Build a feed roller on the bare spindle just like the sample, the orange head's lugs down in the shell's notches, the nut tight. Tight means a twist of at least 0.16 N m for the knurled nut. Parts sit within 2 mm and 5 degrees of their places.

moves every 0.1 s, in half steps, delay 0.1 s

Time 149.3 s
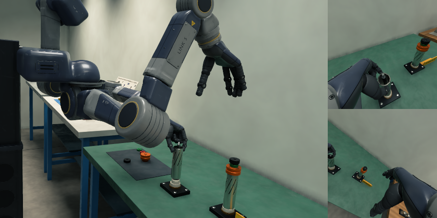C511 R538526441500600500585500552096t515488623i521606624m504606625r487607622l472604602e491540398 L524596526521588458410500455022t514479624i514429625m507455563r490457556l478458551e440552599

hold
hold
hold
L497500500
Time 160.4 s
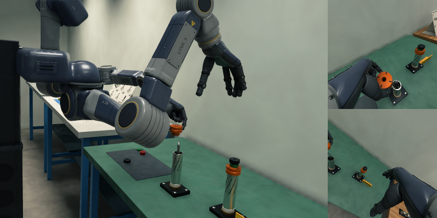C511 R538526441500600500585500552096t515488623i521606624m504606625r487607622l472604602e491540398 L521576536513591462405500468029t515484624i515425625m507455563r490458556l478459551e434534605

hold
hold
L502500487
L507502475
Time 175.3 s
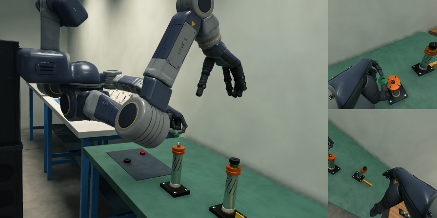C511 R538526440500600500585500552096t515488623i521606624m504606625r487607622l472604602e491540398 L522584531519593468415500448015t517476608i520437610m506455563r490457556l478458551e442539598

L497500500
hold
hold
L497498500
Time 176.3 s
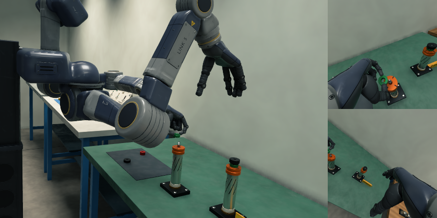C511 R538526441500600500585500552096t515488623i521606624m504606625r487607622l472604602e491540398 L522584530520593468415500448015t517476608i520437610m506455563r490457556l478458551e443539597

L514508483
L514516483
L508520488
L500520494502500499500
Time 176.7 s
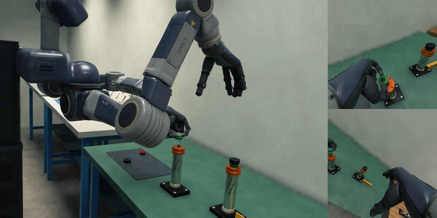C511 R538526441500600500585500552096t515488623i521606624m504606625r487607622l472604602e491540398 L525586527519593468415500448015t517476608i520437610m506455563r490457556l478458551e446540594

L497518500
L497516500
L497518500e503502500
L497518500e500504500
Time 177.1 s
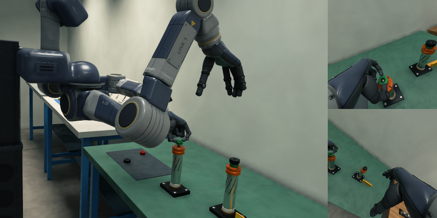C511 R538526441500600500585500552096t515488623i521606624m504606625r487607622l472604602e491540398 L525590526520593468415501448015t517476608i520437610m506455563r490457556l478458551e446543593

L497516503
hold
hold
hold
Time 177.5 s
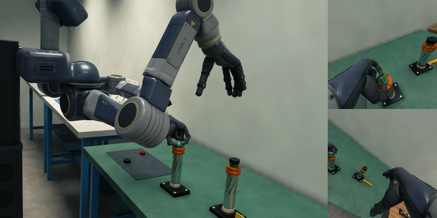C511 R538526441500600500585500552096t515488623i521606624m504606625r487607622l472604602e491540398 L525594526520593468415500448015t517476608i520437610m506455563r490457556l478458551e446544593

L498500501t499495497i500510495
L498502501t500498499i500504499
L498500501t500501500i500499500
Lt500503500i501498500
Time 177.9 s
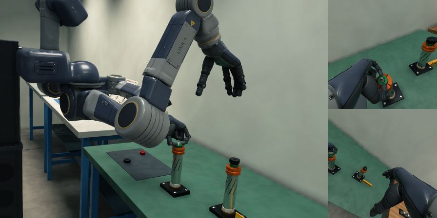C511 R538526441500600500585500552096t515488623i521606624m504606625r487607622l472604602e491540398 L525594526520593468415501448015t517476608i519437610m506455563r490457556l478458551e446544593

L498498501t499504500i500496500
L498494501t499505500i500495500
L497476500t498510502i498487499m500501505r500502504l500501504
L493460504t499506500i497489498m500502507r500501504l500501503
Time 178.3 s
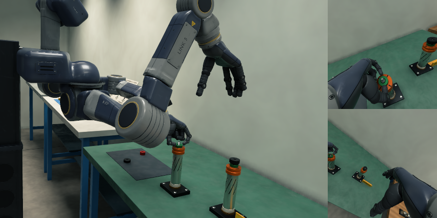C511 R538526441500600500585500552096t515488623i521606624m504606625r487607622l472604602e491540398 L525593526520593468415500448023t516481608i519432610m506455563r490457556l478458551e446544593

L479450518501500502500t500500498m500502508r500502507l501502506e486466515
L463452537505502503500i498499499m500500506r500501504l501501503
L449482558507502505500m500499504r500500503l500500503
L436518569508502506500r500500502l500500502
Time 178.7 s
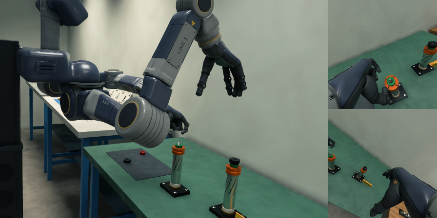C511 R538526440500600500585500552096t515488623i521606624m504606625r487607622l472604602e491540398 L520584532518594471414501449028t516483607i516423608m506457572r490459563l478460557e443538597

L433536575511504506500m500500502r500500502e438508551
L433540575511504506500r500500502e435498547
L431540573511502506500r500500502l501500501e429502546
L431538573511502506500e426504540
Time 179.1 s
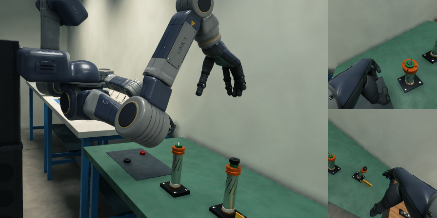C511 R538526441500600500585500552096t515488623i521606624m504606625r487607622l472604602e491540398 L506591548514596478413501450028t516483607i516424608m506457574r490459565l478461559e430538608

L433538575511502506500r500501501e422504536
L433538575509502508500e418506534
L433536575508504506500e416502526
L433538572510504505500e412502521
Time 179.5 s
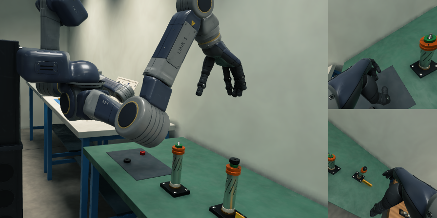C511 R538525441500600500585500552096t515488623i521606624m504606625r487607622l472604602e491540398 L492600565509598485412500452028t516483607i516424608m506457574r490460566l479461559e412540617

L431542573511502506500e415502516
L434538574511502506500e417496509
L434538574511502506500e415492506
L433544569511502506500e418502500
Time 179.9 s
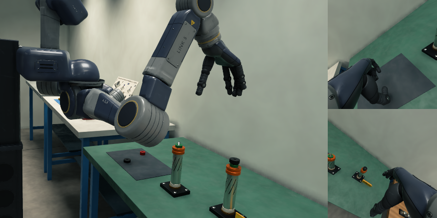C511 R538526441500600500585500552096t515488623i521606624m504606625r487607622l472604602e491540398 L478609581504600492411500454028t516483607i516424608m506457574r490460566l479461559e393539621

L439548567511504506500e428502497
L445554556510504505500e444512493
L464548534e466520495
L483536514
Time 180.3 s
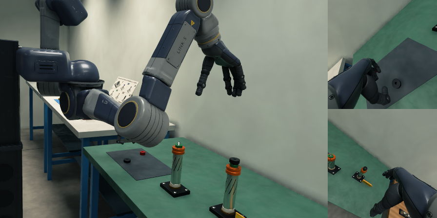C511 R538525441500600500585500552096t515488623i521606624m504606625r487607622l472604602e491540398 L465620595500600500410500456028t516483607i516424608m506457574r490460566l479461559e377540620

L495518504
L499506498
hold
hold
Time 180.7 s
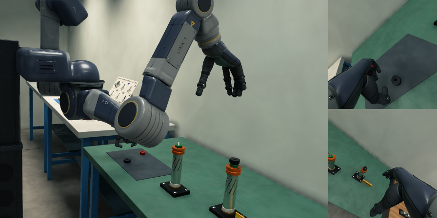C511 R538526441500600500585500552096t515488623i521606624m504606625r487607622l472604602e491540398 L464624596500600500410500456028t516483607i516424608m506457574r490460566l479461559e375544620

hold
Lt500501503i499497505
Lt502509512i498488514
Lt501519516i499478515
Lt497524512i501476509
Lt498519505i501486502
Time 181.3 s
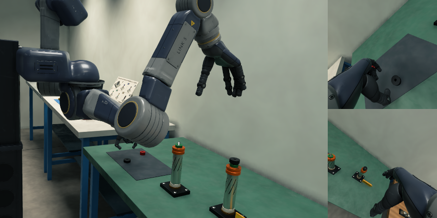C511 R538526441500600500585500552096t515488623i521606624m504606625r487607622l472604602e491540398 L464623596500600500410500456044t518492619i514410622m506457574r490460566l479461559e375544620

Li501494499
Lt500504499
Li500497499
hold
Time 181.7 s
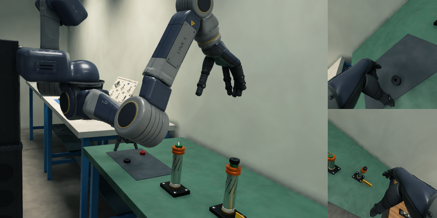C511 R538526441500600500585500552096t515488623i521606624m504606625r487607622l472604602e491540398 L464623596500600500410500456069t515511623i515398625m506457574r490460566l479461559e375544620

hold
hold
L500510494t500496501i500502500
L504522486t500486501i500509501
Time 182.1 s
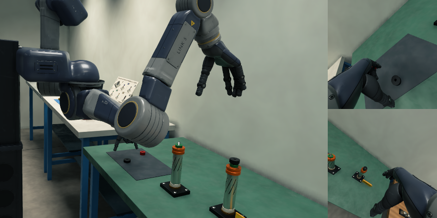C511 R538526441500600500585500552096t515488623i521606624m504606625r487607622l472604602e491540398 L464623596500600500410500456071t515512623i515396624m506457574r490460566l479461559e375544620

L508530482t500483501i500512500
L507532483501498502500t500486500i500507499
L504532486t500487500i500504498
L502532490t500493500i500508499e514526498
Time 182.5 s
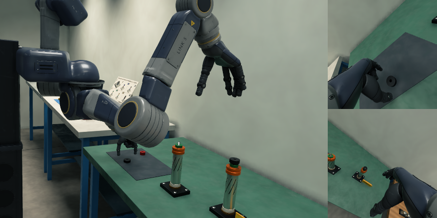C511 R538526441500600500585500552096t515488623i521606624m504606625r487607622l472604602e491540398 L466629593500600500411500455047t515495624i515410626m506457574r490460566l479461559e378551620

L500532497t500493500i500512500
L499530498t500496500i500506500
L497516500t500501500
L497504500t500495500i500505500m500500499r500500499
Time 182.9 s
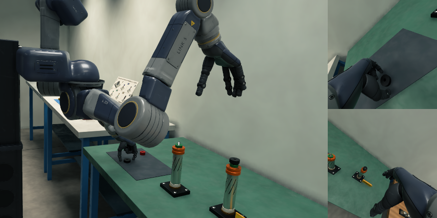C511 R538526441500600500585500552096t515488623i521606624m504606625r487607622l472604602e491540398 L467636592499600500411500455033t515486624i515420625m506457574r490460566l479461559e380557619

Lt500499500i500503500m500499500r500499500
Lt500495500i500506500m500500499r500500499
Lm500500501r500500501
Lt500496500i500505500r500501500
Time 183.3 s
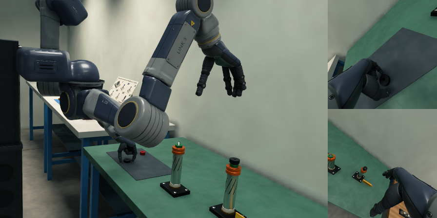C511 R538526441500600500585500552096t515488623i521606624m504606625r487607622l472604602e491540398 L467637592500600500411500455030t515484624i515423625m506456574r490460566l479461559e380557619

Lt500496500i500505500r500500501
Lt500496500i500505500r500499500
Lt500496500i500505500r500499500
Lt500496500i500505500
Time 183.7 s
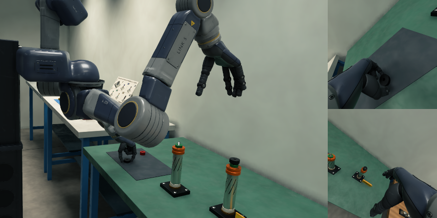C511 R538526441500600500585500552096t515488623i521606624m504606625r487607622l472604602e491540398 L467637592500600500411500455022t515479624i515429625m507457575r490460567l479461559e380557619

Lt500496500i499500500
Lt500495499i500506499m500500499r500500499
Lt501489498i502512497m500500497r500500497l500500498
Lt501484496i503518495
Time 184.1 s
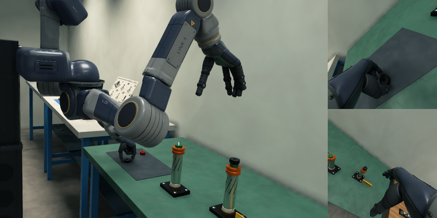C511 R538526441500600500585500552096t515488623i521606624m504606625r487607622l472604602e491540398 L467637592500600500411500455018t515477624i515431626m507457574r490459566l479461559e380557619

Lm500500497r500500497l501500497
Lt501482496i502517495m500500497r500500497
Lt501483496m500500497r500500497l501499498
Lm500500497r500500497l500500498
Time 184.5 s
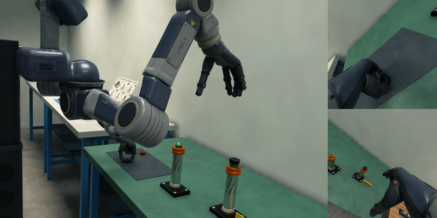C511 R538526441500600500585500552096t515488623i521606624m504606625r487607622l472604602e491540398 L467637592500600500411500455017t515476624i516432625m507457570r490460562l479460556e380557619

L499494498
L500478497m500500497r500499497l500500498
L505460493
L518438479500502500500m500500497r500499497l500499498e529462509
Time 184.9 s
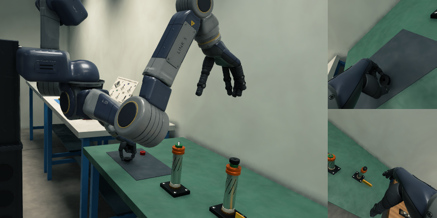C511 R538526441500600500585500552096t515488623i521606624m504606625r487607622l472604602e491540398 L467634591500600500411500455017t515476624i515432625m507457567r490459559l479460554e380556619

L534422460e552458511
L549422447500502500500e575464506
L555428438500504500500m500499498r499499499l500499499e589470499
L558434436500504500500e596476491
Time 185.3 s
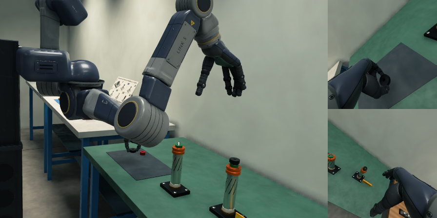C511 R538525441500600500585500552096t515488623i521606624m504606625r487607622l472604602e491540398 L475618582500600500410500456017t515476624i515432625m507457564r490459557l478459552e390548620

L560436435500504500500e597476484
L560438435e595476478
L558438433500504500500
Re498500501 L560438435e587474466
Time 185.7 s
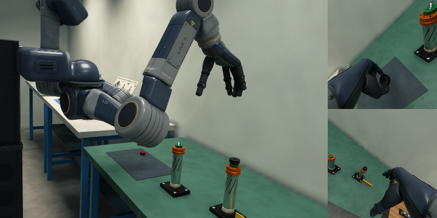C511 R538525441500600500585500552096t515488623i521606624m504606625r487607622l472604602e491540398 L489604567499600500409500459018t515476624i515432625m507456563r490458556l478458551e411543617

L560438435500504500500e584472459
L560436435e577470457
L558438433500504497500e573472450
L558442433e569474445
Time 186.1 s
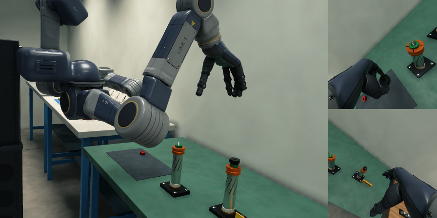C511 R538525441500600500585500552096t515488623i521606624m504606625r487607622l472604602e491540398 L502591553499600500408499461018t515476624i515432625m507456563r490458556l478458551e429537608

L561446433499502498500e566480439
L564458431500502500500e565482432
L561474430500502500500e562490428
L549488447e545498442
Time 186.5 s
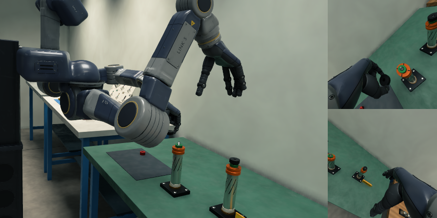C511 R538526441500600500585500552096t515488623i521606624m504606625r487607622l472604602e491540398 L516581537499600500407499463018t515476624i515432625m507456563r490458556l478458551e444532595

L529496467
L511500485
hold
hold
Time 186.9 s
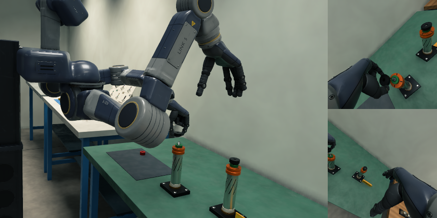C511 R538526441500600500585500552096t515488623i521606624m504606625r487607622l472604602e491540398 L522580530499600500407499463018t515476624i515432625m507456563r490458556l478458551e451531585

L497498503
L499498498
L504502489
L506506479
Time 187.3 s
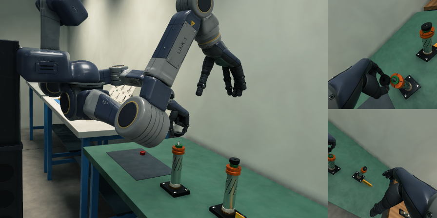C511 R538526441500600500585500552096t515488623i521606624m504606625r487607622l472604602e491540398 L523580530500600500407500463018t515476624i515432625m507456563r490458556l478458551e451531585

L506512479
L504514486
L501510492
hold
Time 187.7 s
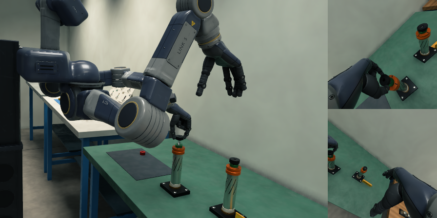C511 R538526440500600500585500552096t515488623i521606624m504606625r487607622l472604602e491540398 L524583526500600500407500463018t515476624i515432625m507456563r490458556l478458551e454533582

hold
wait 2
L496502501
L497506503
L497508503
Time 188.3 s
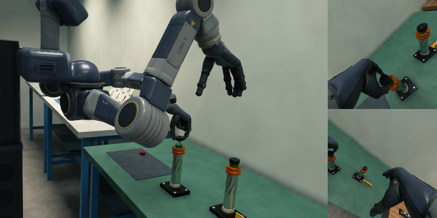C511 R538526441500600500585500552096t515488623i521606624m504606625r487607622l472604602e491540398 L524584526500600500407500463018t515476624i515432625m507456563r490458556l478458551e454534582

L498508501
L497508500
L497508500
L496508501
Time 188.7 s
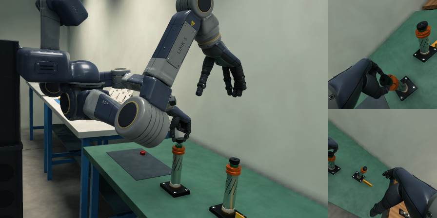C511 R538526441500600500585500552096t515488623i521606624m504606625r487607622l472604602e491540398 L524586526500600500407500463018t515476624i515432625m507456563r490458556l478458551e454535582

L497508503t502482495m500499500r500499499
hold
L498498501500500500500
hold
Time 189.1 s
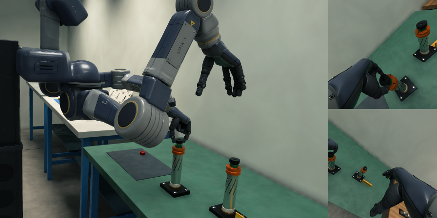C511 R538526441500600500585500552096t515488623i521606624m504606625r487607622l472604602e491540398 L524587526500600500407500463018t515476624i515432625m507455563r490457556l478458551e454535582

hold
hold
hold
hold
L497500503500506500500
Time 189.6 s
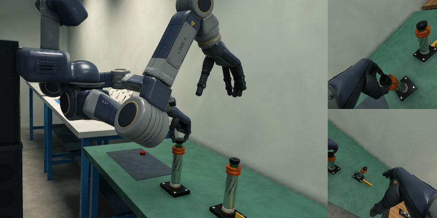C511 R538526441500600500585500552096t515488623i521606624m504606625r487607622l472604602e491540398 L524586526500600500407500463018t515477624i515433625m507455563r490457556l478458551e454535582

L497500503500538500500
L496500501500574500500
L496500501500588500500e465520552
L496500501500590500500t500483496i502516496e470514542
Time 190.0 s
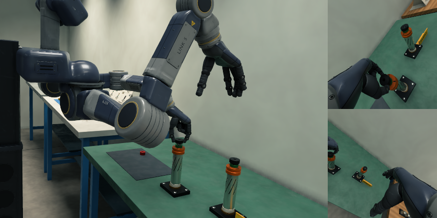C511 R538526441500600500585500552096t515488623i521606624m504606625r487607622l472604602e491540398 L524586526500600501400500499018t517476624i515432625m507455563r490457556l478458551e450538588

L496500501499568498500t500492499i501508499
L496502501t499501500i500501500
L490502504498508501500t499502500i500499500
L478502506t499504500i500498500
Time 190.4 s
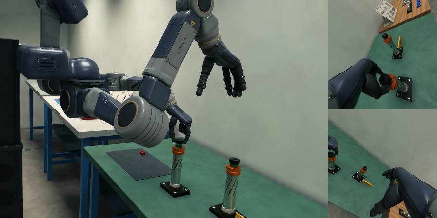C511 R538526441500600500585500552096t515488623i521606624m504606625r487607622l472604602e490540397 L524586526500600500407500536020t517477624i515430626m507455563r490457556l478458551e446540594

L467502499500498500500t500505500i501499499
L461502489500494500500t499509500i501496499m500501503r500502502l500501502e495492504
L457502484501492502500i502499499m500502507r500501504l501502503e497486503
L455500489501492502500t499505500m500502507r500503505l501502505e494486505
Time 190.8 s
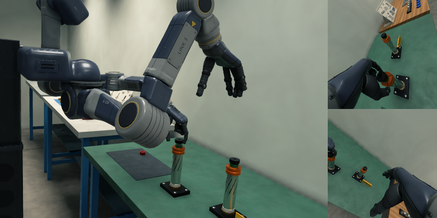C511 R538526441500600500585500552096t515488623i521606624m504606625r487607622l472604602e490540398 L519587525501600500406501534034t516484624i514414625m507455565r490458557l478459552e444540596

L459500501500492503500t499502500i501509500m500500507r500501506l500500504
L464500516500490503500i500512500l500500502
L474500531500490500500i499513500m500500503r500499503l500500502
L487500540500490500500i499509500r500500502
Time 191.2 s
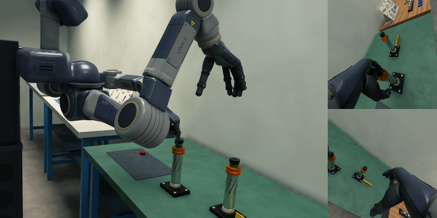C511 R538526440500600500585500552096t515488623i521606624m504606625r487607622l472604602e491540398 L511587525500600500404500529035t515487624i518419625m507456573r490460563l478460557e442538598

L505500539501488502500i498503500r500500502l500500502
L518502530501490502500i498499500r500500502
L524500516500490500500i498496500l501500501
L527500503500490500500i498494500
